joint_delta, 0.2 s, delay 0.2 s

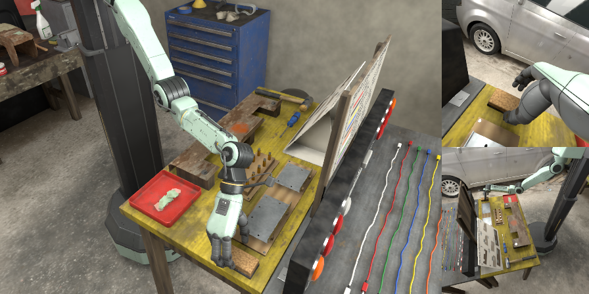R joints 0 43 48 -32 -67 81, 841 -91 860, 24 9 -97, 35 -94 0, 69, tips 20 12 149, 31 100 150, 8 100 150, -13 48 80. Torso joints 665. Base. Camera 1221 -414 1628, -63 46 -63, 60 80 -1

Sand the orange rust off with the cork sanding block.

R498524402481564549498t500501500i500500500m500499500r500500500 B500500500
